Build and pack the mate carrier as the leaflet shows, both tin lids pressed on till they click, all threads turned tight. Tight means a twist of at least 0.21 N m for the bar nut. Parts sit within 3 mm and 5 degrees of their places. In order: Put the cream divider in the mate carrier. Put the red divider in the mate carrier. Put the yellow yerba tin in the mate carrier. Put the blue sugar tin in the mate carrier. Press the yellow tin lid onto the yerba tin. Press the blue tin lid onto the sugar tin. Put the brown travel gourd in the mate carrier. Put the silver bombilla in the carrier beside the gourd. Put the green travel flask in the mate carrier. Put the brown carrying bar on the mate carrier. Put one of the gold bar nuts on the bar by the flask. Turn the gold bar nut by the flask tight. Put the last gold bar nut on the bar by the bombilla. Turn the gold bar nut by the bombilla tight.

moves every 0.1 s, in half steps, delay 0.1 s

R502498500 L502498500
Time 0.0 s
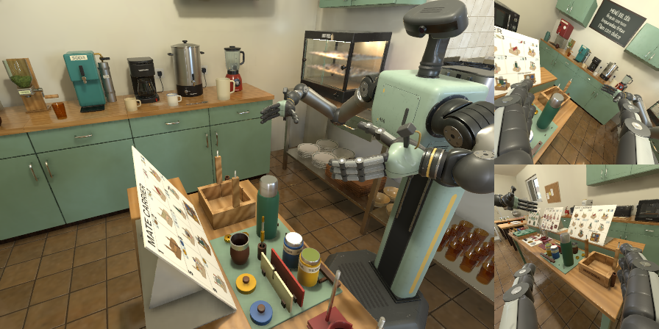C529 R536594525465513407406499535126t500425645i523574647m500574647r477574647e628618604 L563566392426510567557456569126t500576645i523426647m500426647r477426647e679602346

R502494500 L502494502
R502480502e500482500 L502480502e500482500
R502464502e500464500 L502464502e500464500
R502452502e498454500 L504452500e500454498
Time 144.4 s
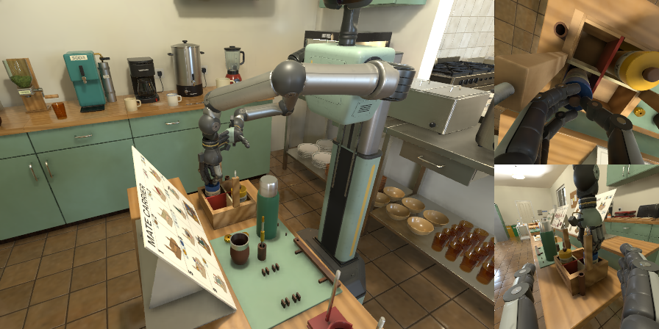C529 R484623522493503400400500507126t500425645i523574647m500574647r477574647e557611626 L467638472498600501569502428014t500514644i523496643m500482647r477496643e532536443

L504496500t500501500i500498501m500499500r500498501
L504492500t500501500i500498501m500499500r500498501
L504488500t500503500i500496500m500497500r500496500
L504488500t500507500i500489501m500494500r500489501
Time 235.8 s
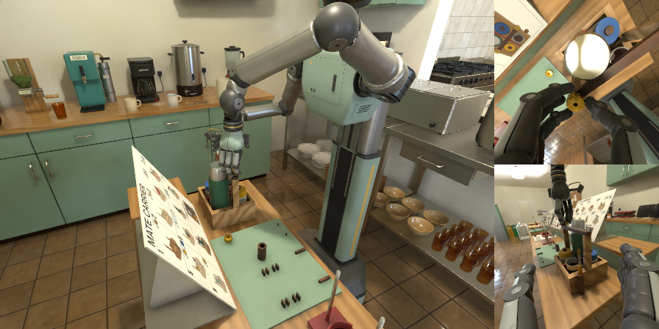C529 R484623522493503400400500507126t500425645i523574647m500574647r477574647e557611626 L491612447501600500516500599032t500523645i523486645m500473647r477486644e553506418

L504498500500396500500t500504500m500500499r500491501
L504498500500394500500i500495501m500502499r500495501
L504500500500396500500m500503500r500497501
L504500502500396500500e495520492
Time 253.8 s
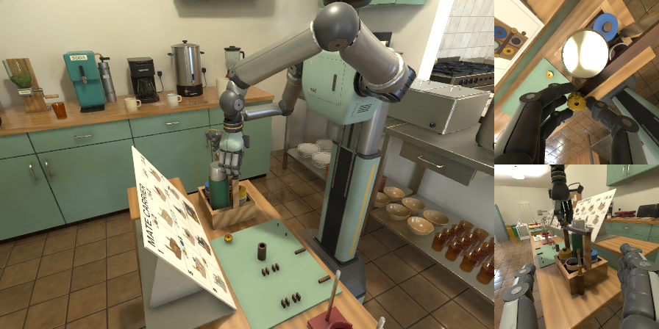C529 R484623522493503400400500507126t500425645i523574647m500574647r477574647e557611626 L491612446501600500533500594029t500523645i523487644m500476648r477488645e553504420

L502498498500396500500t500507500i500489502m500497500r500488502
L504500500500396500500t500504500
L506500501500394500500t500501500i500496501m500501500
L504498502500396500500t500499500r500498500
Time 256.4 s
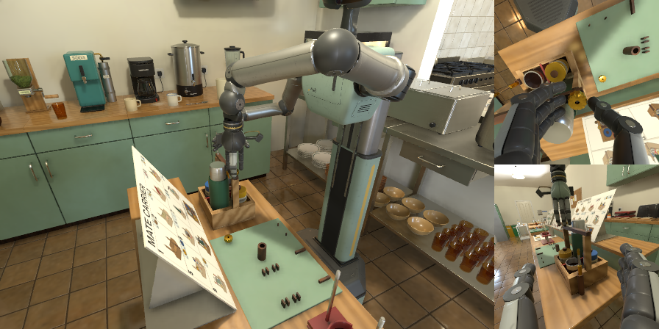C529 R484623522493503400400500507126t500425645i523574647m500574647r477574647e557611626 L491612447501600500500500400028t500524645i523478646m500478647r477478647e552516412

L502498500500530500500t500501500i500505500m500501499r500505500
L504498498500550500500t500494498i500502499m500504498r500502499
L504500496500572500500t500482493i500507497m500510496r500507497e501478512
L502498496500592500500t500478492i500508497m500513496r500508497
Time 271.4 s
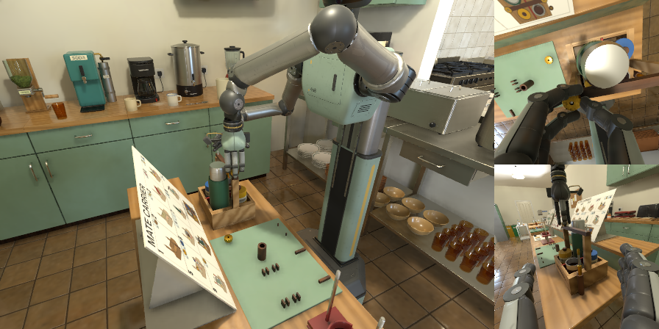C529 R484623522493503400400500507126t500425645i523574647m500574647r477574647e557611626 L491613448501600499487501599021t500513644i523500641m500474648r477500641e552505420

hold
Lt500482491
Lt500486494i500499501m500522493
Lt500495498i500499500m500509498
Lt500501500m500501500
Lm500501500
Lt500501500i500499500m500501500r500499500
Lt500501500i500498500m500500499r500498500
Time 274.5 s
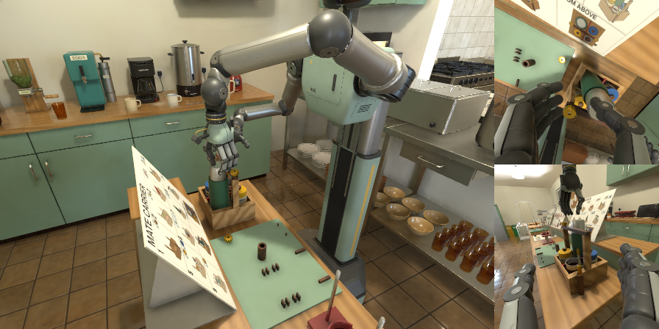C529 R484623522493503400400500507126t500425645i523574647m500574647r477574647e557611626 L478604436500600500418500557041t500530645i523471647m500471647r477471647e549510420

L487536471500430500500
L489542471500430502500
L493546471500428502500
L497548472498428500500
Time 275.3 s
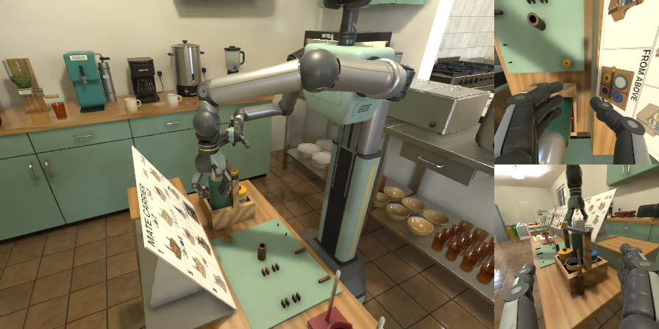C529 R484623522493503400400500507126t500425645i523574647m500574647r477574647e557611626 L474624425501600500411501455041t500530645i523471647m500471647r477471647e545531417

L510550483500428500500
L512550485500428500500
L515548488498430502500
L519550492500428502500
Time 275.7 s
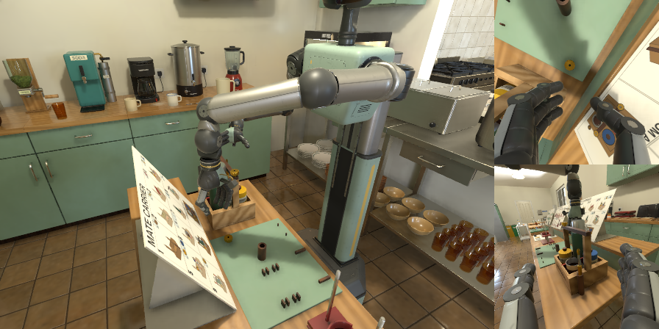C529 R484623522493503400400500507126t500425645i523574647m500574647r477574647e557611626 L476635421501600500446500416041t500530645i523471647m500471647r477471647e546540414

L521550494500428500500e505530491
Re496502498 L524548495500430500500e507522491
L526544501500432500500e511528489
L528544501500434502500
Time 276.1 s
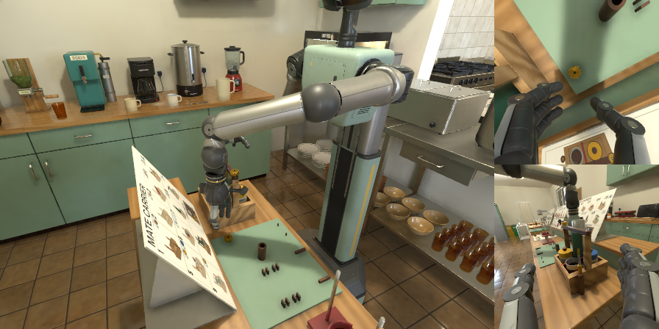C529 R484623522493503400400500507126t500425645i523574647m500574647r477574647e557611626 L480646420501600499497499400041t500530645i523471647m500471647r477471647e548546411

L528546501500438500500
L520532500500452500500
L514520500500470500500
L508508501500484502500
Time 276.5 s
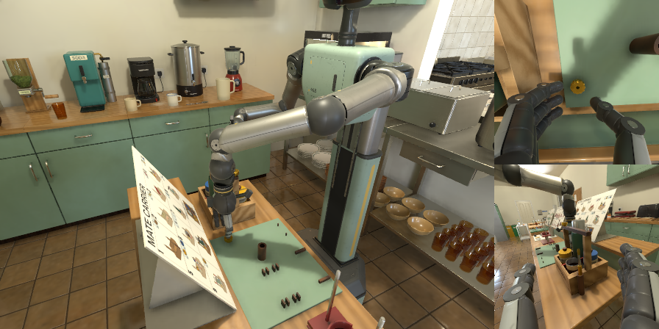C529 R484623522493503400400500507126t500425645i523574647m500574647r477574647e557611626 L484654421501600499537499407041t500530645i523471647m500471647r477471647e551553408

hold
L504498500500500500500
hold
hold
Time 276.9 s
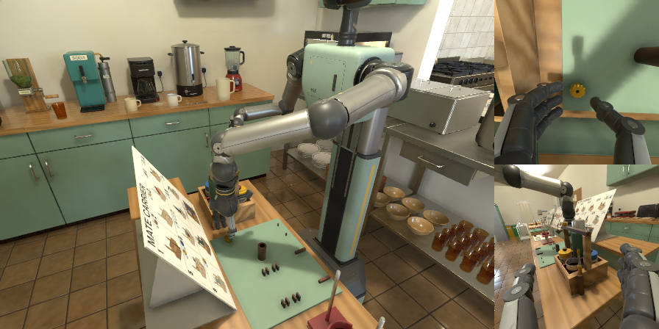C529 R484623522493503400400500507126t500425645i523574647m500574647r477574647e557611626 L485655421501600499541499409041t500530645i523471647m500471647r477471647e551553408

L504516500
L504534500502502498500
L504540500
L502532500
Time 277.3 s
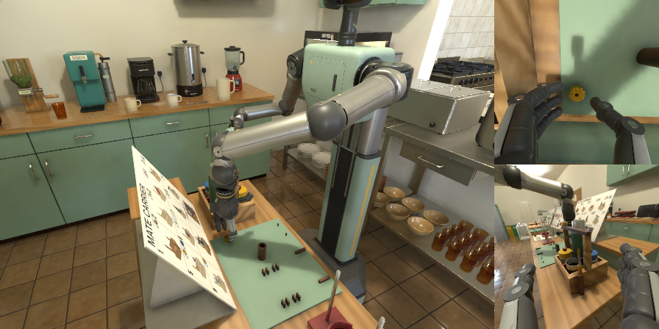C529 R484623522493503400400500507126t500425645i523574647m500574647r477574647e557611626 L485660421502600500540499408041t500530645i523471647m500471647r477471647e550557410

L504518500
L504506500
hold
hold
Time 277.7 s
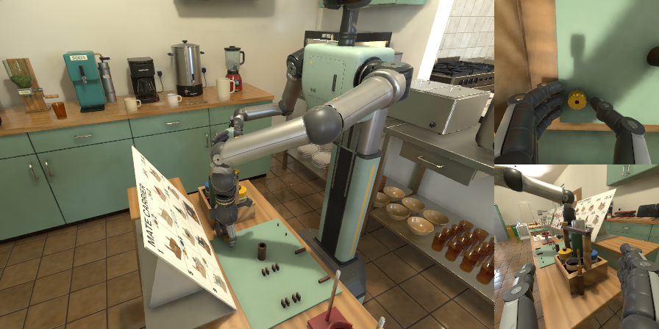C529 R484623522493503400400500507126t500425645i523574647m500574647r477574647e557611626 L485663421502600500540499408041t500530645i523471647m500471647r477471647e550558410

hold
Lt500496500i500503500m500504500r500503500
Lt500493500i500507500m500507500r500507500
Lt500490500i500510500m500510500r500510500
Lt500489500i500511500m500511500r500511500
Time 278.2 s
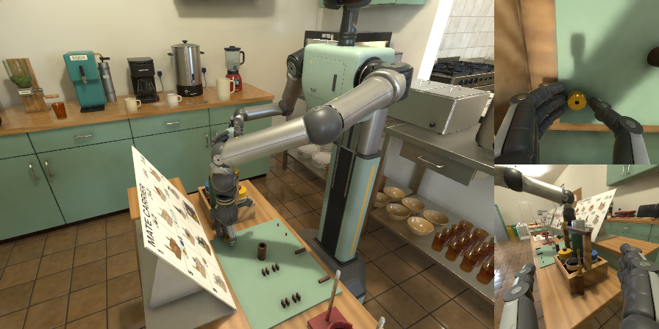C529 R484623522493503400400500507126t500425645i523574647m500574647r477574647e557611626 L485663421502600500540499408030t500525645i523477647m500477647r477477647e550558410

Lt500493498i500503499m500504499r500503499
Lt500484493i500507497m500508496r500507497
Lt500475487i500510495m500514494r500510495
Lt500476488i500510496m500518493r500510496
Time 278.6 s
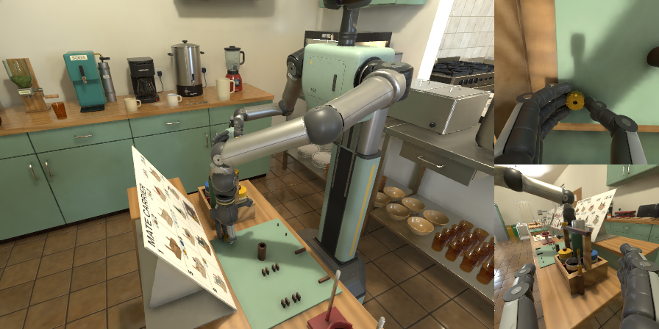C529 R484623522493503400400500507126t500425645i523574647m500574647r477574647e557611626 L485663421502600500540499408022t500516642i523486644m500476647r477487644e550558410

Lt500479490i500509497m500524492r500509497
Lt500483493i500505499m500529490
Lt500485494r500503500
Lt500486495
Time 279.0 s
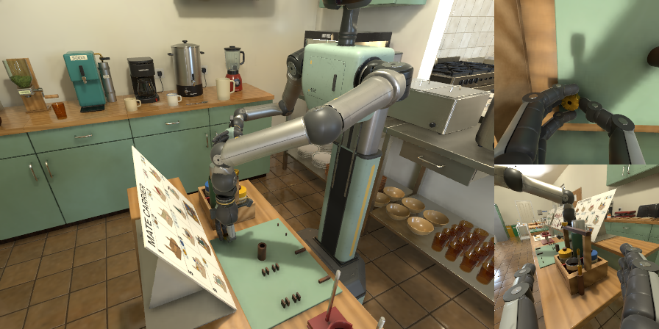C529 R484623522493503400400500507126t500425645i523574647m500574647r477574647e557611626 L485663421502600500540499408021t500511641i523494641m500473648r477495641e550558410

Lt500488495i500500501m500529491r500500501
L502488500t500490496i500498501m500523493r500498501
L502472500t500492497i500497502m500521494r500497502
L502452500t500494498i500496502m500520494r500496502
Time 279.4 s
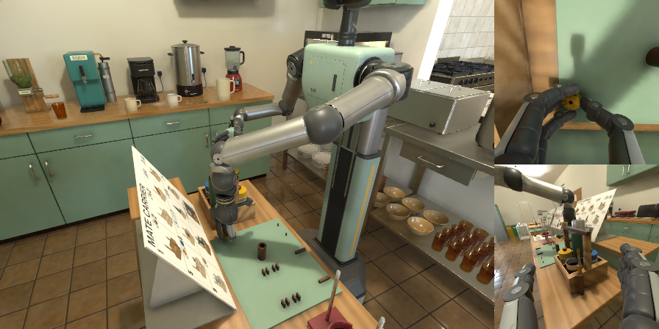C529 R484623522493503400400500507126t500425645i523574647m500574647r477574647e557611626 L485661421502600500540499408022t500513643i523493642m500473648r477494643e550557410

L504430500t500495499m500519495e503456488
L502410500t500496499i500497501m500518495r500497501e503428490
L504396500t500496498i500497501m500517495r500497501e503414492
L504392500t500496498i500497501m500515495r500497501e505418493
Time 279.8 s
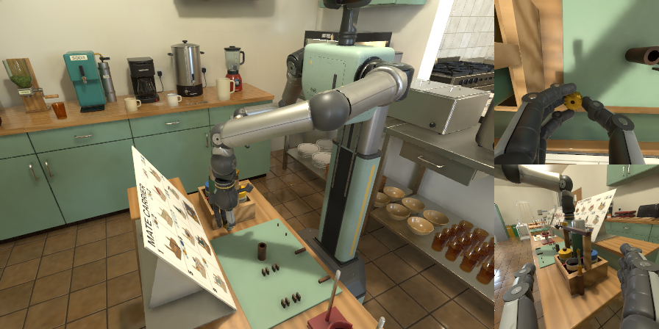C529 R484623522493503400400500507126t500425645i523574647m500574647r477574647e557611626 L485643421501600500540500408023t500516645i523490644m500476648r477490644e552543406

L502388502500498500500e506416501
L499388510500494500500m500516495e505412509
L500394520500486498500t500492497m500516495e500414522
L496398537500474498500t500490497i500501500m500516495r500501500e496418533
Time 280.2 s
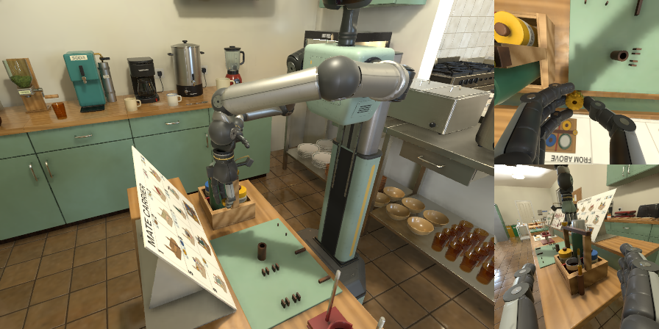C529 R484623522493503400400500507126t500425645i523574647m500574647r477574647e557611626 L485620423501600500545499410023t500518645i523488645m500478647r477488645e553524407

L492410557500460498500t500489496e491430541
L488426576500450500500t500488496i500502500m500517495e481444550
L486442588500446500500t500489496r500501499e476458555
L483452599500442500500e471464564
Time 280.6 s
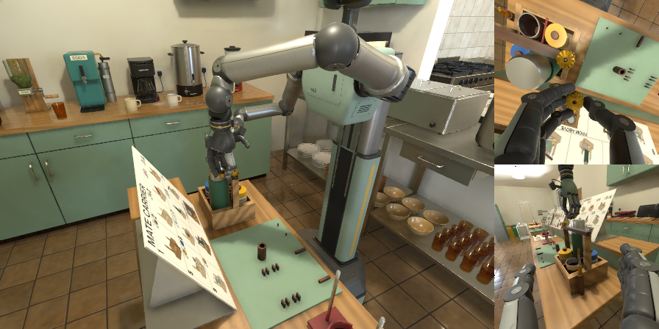C529 R484623522493503400400500507126t500425645i523574647m500574647r477574647e557611626 L482603438501600500572499431022t500518645i523489645m500477648r477489645e551511417

L483462599500442500500t500491497m500515496e469470568
L483470602500442500500t500492497i500499500m500514496r500499501e468480570
L482476605502442500500m500516495e468488574
L484484604502442500500t500493498e468496574
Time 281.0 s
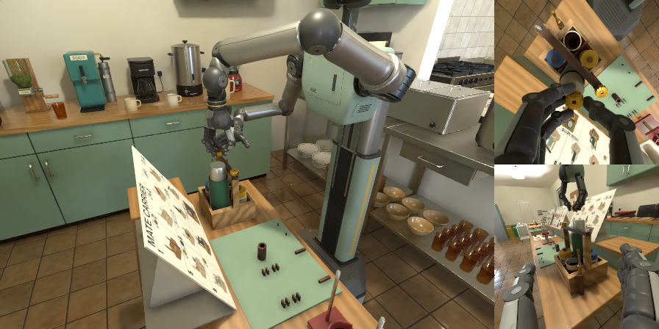C529 R484623522493503400400500507126t500425645i523574647m500574647r477574647e557611626 L478597460502600500595498468023t500518645i523489645m500477648r477489645e544506432

L482494607500440500500i500499500e467502582
L483508602500442500500e467512580
L486524592500446500500m500514495r500499500e468528570
L489534568500460502500t500493498i500499500m500513496
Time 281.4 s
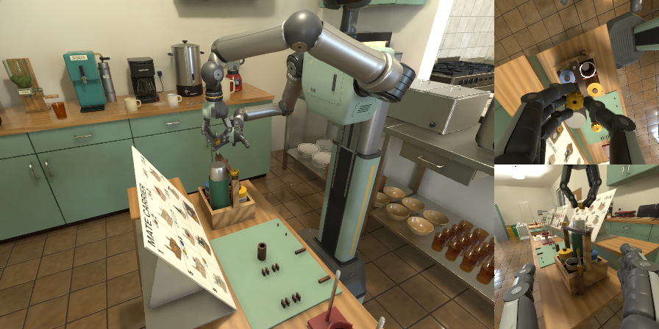C529 R484623522493503400400500507126t500425645i523574647m500574647r477574647e557611626 L474599483502600500599498510023t500518645i523488645m500478648r477489645e538508448

L495538531500480502500
L501528508m500514495
L504512498
hold
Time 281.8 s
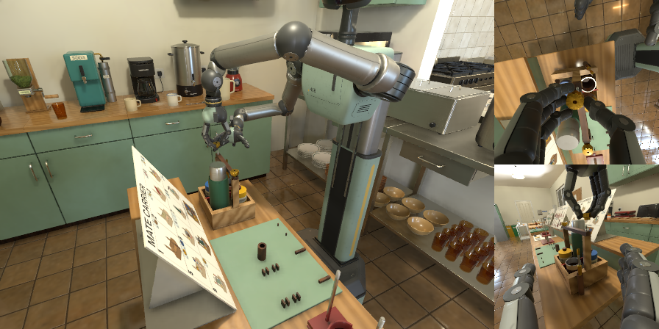C529 R484623522493503400400500507126t500425645i523574647m500574647r477574647e557611626 L472605487502600500598498519023t500519646i523488645m500478647r477488645e535513451

hold
hold
hold
hold
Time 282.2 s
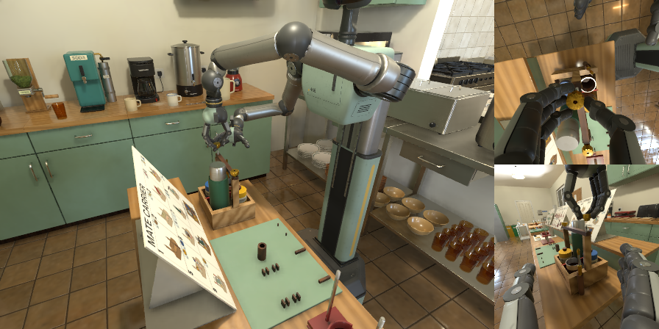C529 R484623522493503400400500507126t500425645i523574647m500574647r477574647e557611626 L473605487501600500598499519023t500519646i523488645m500479647r477488645e535513450

hold
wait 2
L506500501498498504500
L506502501499496506500
L508504499499498508500
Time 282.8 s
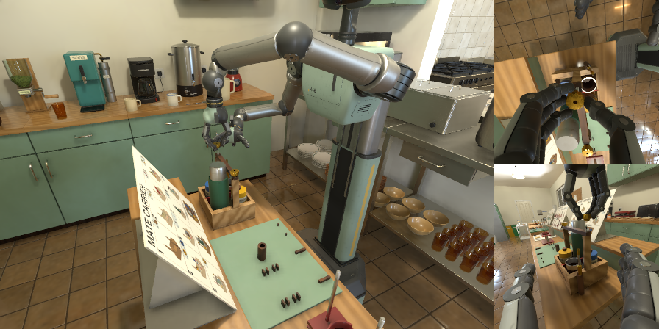C529 R484623522493503400400500507126t500425645i523574647m500574647r477574647e557611626 L473605487499600499598501520023t500519646i523488645m500479647r477488645e535513449

L508504499499498508500
L506506499
L504508502
L504510500
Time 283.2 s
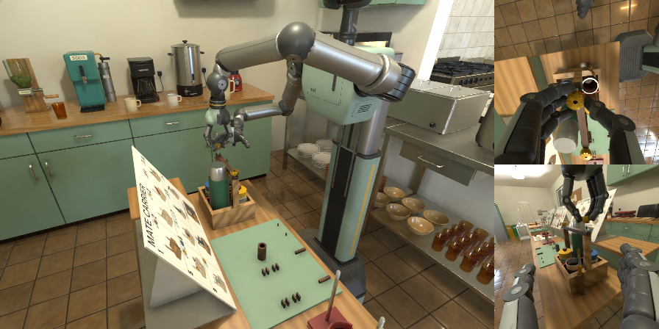C529 R484623522493503400400500507126t500425645i523574647m500574647r477574647e557611626 L473607487496600499598505521023t500519646i523488645m500479647r477488645e536513447

L504510500
L504510500
L504508500500500502500
L504508498
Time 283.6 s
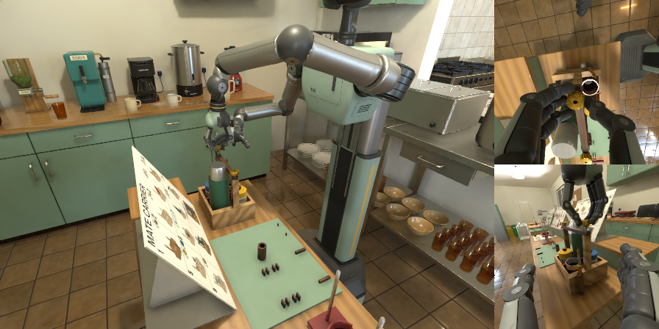C529 R484623522493503400400500507126t500425645i523574647m500574647r477574647e557611626 L473610487495600499598505521023t500519646i523488645m500479647r477488645e535515446

L504508498
L504510500
L502508500
hold
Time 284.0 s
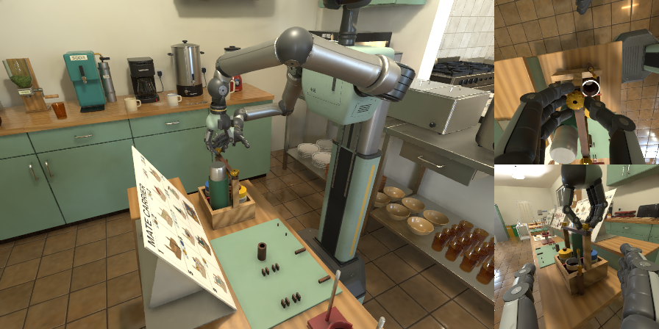C529 R484623522493503400400500507126t500425645i523574647m500574647r477574647e557611626 L474612487495600499598505521023t500519646i523488645m500478647r477488645e535516446

L504498500
hold
hold
hold
hold
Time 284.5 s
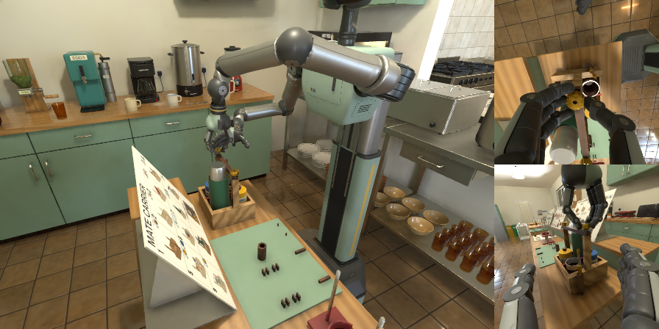C529 R484623522493503400400500507126t500425645i523574647m500574647r477574647e557611626 L474611487495600499598505521023t500519646i523488645m500478647r477488645e535516446

hold
L502498498502516496500
L502498498501536490500
L502498498499564492500
L502498498500588498500
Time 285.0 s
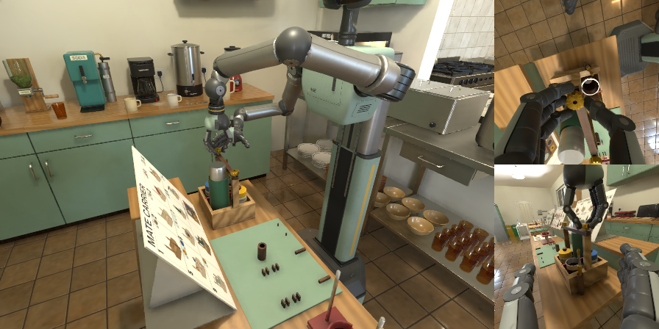C529 R484623522493503400400500507126t500425645i523574647m500574647r477574647e557611626 L473611487500600500600500495023t500519646i523488645m500479647r477488645e535515449

L504498498500602500500e508472517
L502498498500606500500
L502498498500606500500
L502498498500606502500e501490510
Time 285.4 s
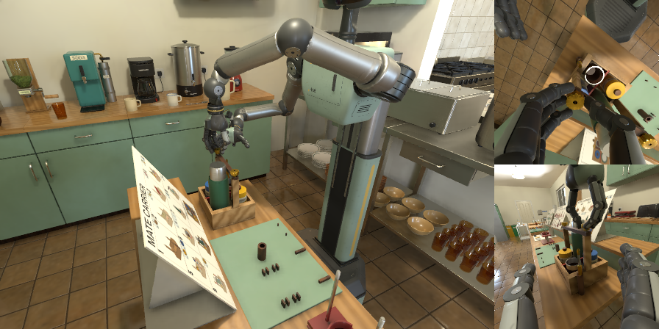C529 R484623522493503400400500507126t500425645i523574647m500574647r477574647e557611626 L473611487500600500568500427023t500519646i523488645m500478647r477488645e536510453

L502498498500604502500e498500504
L502498498500604500500e496506504
L502498500500604500500e497506506
L502498500500604500500e499502506
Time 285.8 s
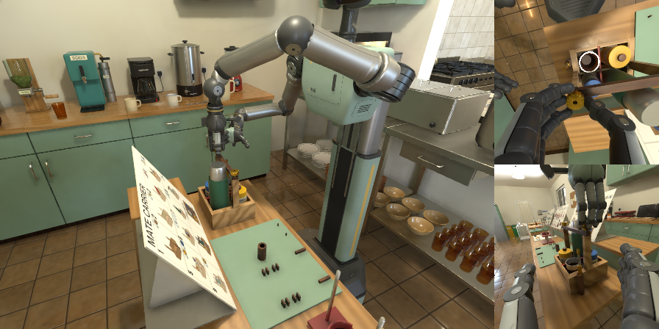C529 R484623522493503400400500507126t500425645i523574647m500574647r477574647e557611626 L473612487500600500497500400023t500519646i523488645m500479647r477488645e536510453

L502498500500604500500e499502506
L502498500500604502500e497504506
L502498502500604502500e496506504
L502498502500604500500e496506504
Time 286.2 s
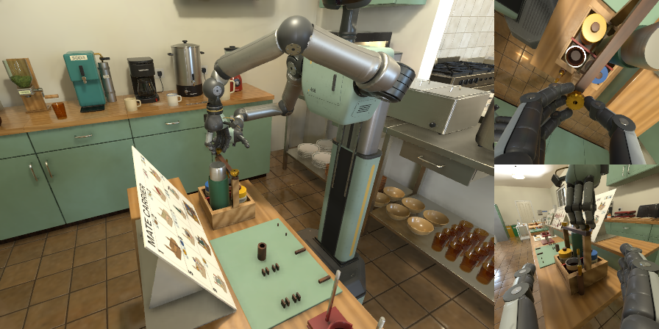C529 R484623522493503400400500507126t500425645i523574647m500574647r477574647e557611626 L472612487500600500435500424023t500519646i523488645m500479647r477488645e536509453

L502498502498604500500t500491497e497504506
L504498502498606500500e501500506
L504498502500604500500e498504504
L504498502500604500500e500502502
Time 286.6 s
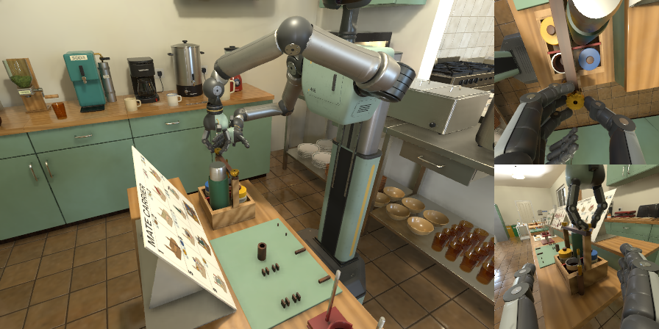C529 R484623522493503400400500507126t500425645i523574647m500574647r477574647e557611626 L472612488500600500400500502023t500519646i523488645m500479647r477488645e536510454

L504498500500602500500e500498504
L506498499500604500500e500498504
L506498501500604502500e498502502
L506498499500604502500e500502500
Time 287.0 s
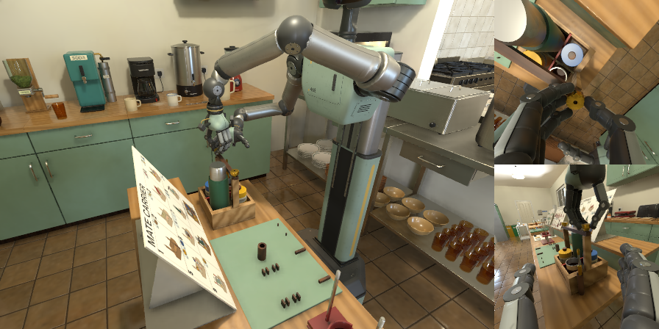C529 R484623522493503400400500507126t500425645i523574647m500574647r477574647e557611626 L473612488500600500430500571023t500519646i523488645m500479647r477488645e536509454

L506498499500604500500e500500504
L506498499500606500500e498500504
L506498499500606500500e498502502
L506498497500604500500e498502500
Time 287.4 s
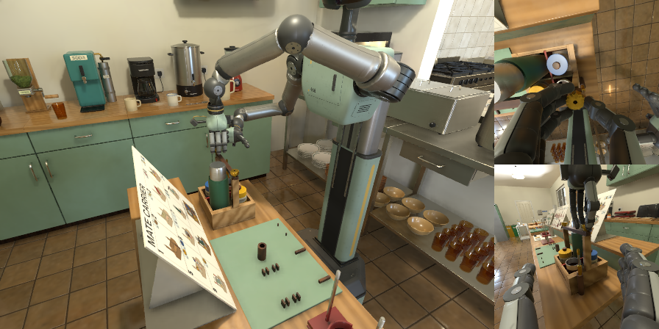C529 R484623522493503400400500507126t500425645i523574647m500574647r477574647e557611626 L473612488500600500500500600023t500519646i523488645m500478647r477488645e536509454

L506498497500606500500
L506498497500596500500e503488512
L506498499500562500500
hold
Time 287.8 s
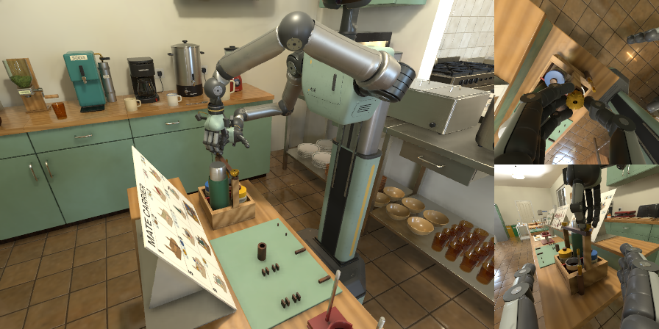C529 R484623522493503400400500507126t500425645i523574647m500574647r477574647e557611626 L473612488500600500560500580023t500519646i523488645m500478647r477488645e537507455

hold
L504498500500500500500
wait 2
L502498496t500496498m500507498
L499498494500498500500t500501500m500501500
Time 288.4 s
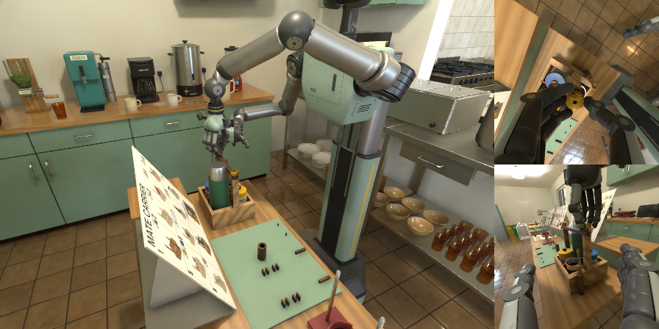C529 R484623522493503400400500507126t500425645i523574647m500574647r477574647e557611626 L473612487500600500561500579023t500519646i523488645m500478647r477488645e537507455

L499498494500494502500i500499500m500499500r500499500
L502498496500490502500
L502500498500480500500t500499500i500498500m500498500r500498500
L502500498500464500500t500500499i500498500m500498500r500498500
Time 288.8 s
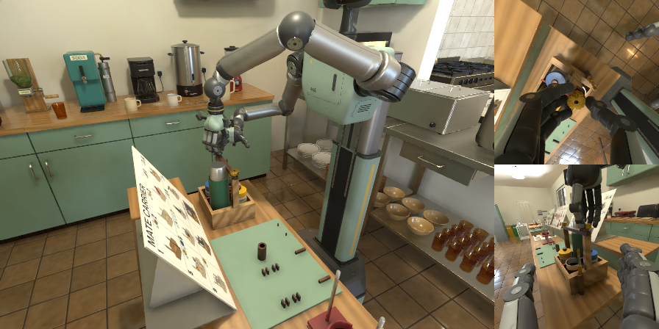C529 R484623522493503400400500507126t500425645i523574647m500574647r477574647e557611626 L473612487500600500554500584027t500522646i523487645m500477647r477487645e537507455

L502498498500434500500t500504499i500494500m500495500r500494500
L502498498500404500500t500508499i500490501m500493500r500490501
L504498498500392500500i500491501m500495499r500490501
L504498500500388500500t500505499i500493501m500499499r500493501
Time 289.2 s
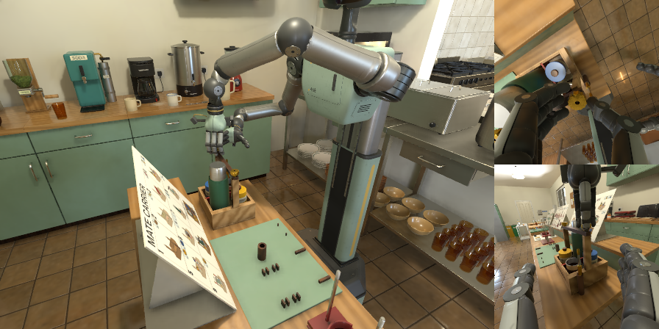C529 R484623522493503400400500507126t500425645i523574647m500574647r477574647e557611626 L473612487500600500495500600039t500528645i523478646m500471647r477478646e535512451

L504498502500388500500t500501500i500496501m500501500
L504500502500390500500t500499500m500502500
L504500500500388500500m500502500
L504498500500386500500m500502500r500499500e496516498
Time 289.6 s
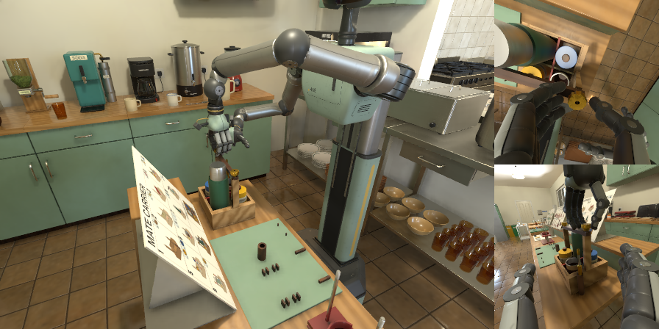C529 R484623522493503400400500507126t500425645i523574647m500574647r477574647e557611626 L473612487500600500422500563038t500529645i523475646m500473647r477475646e534519448

L504498500500390500500t500499500e501496506
L504498502500388500500e501494508
L502498502500388500500e498504504
L502498500500388500500e497504506
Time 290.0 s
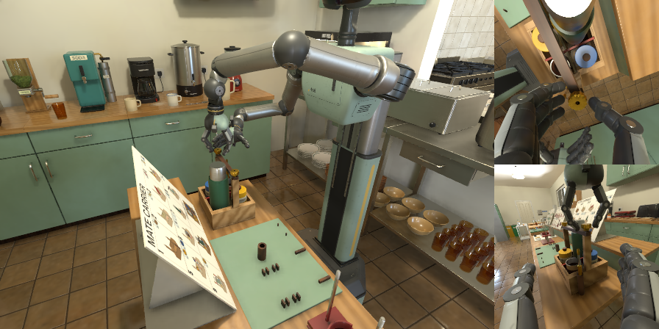C529 R484623522493503400400500507126t500425645i523574647m500574647r477574647e557611626 L473612488500600500401500486036t500528645i523474646m500474647r477474646e534518448

L502498498500388500500e499500506
L502498500500390500500e499502506
L504498500500388500500e498504504
L502498500500388500500e498504504
